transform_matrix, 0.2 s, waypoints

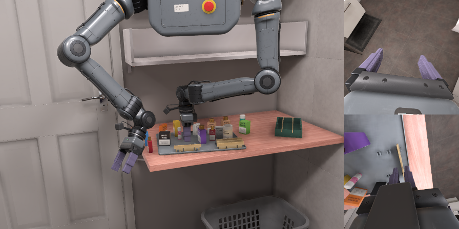R 109 60 66, 0 0 -100, -97 -24 0, 18. L -204 271 53, -59 33 -74, 70 67 -26, 94. Base. Camera -1236 -111 536, 95 17 -25, 16 -99 -4
right matrix: 0.240 -0.971 0.004 0.109 -0.971 -0.240 0.003 0.060 -0.002 -0.004 -1.000 0.066; gripper: 0.018
left matrix: -0.408 0.698 -0.588 -0.204 0.665 0.668 0.333 0.271 0.625 -0.255 -0.737 0.053; gripper: 0.094
base: 0.000 0.000 0.000

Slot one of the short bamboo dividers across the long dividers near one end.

right matrix: 0.241 -0.970 0.002 0.109 -0.970 -0.241 0.005 0.059 -0.005 -0.003 -1.000 0.066
left matrix: -0.408 0.698 -0.588 -0.204 0.665 0.669 0.332 0.271 0.625 -0.256 -0.737 0.053
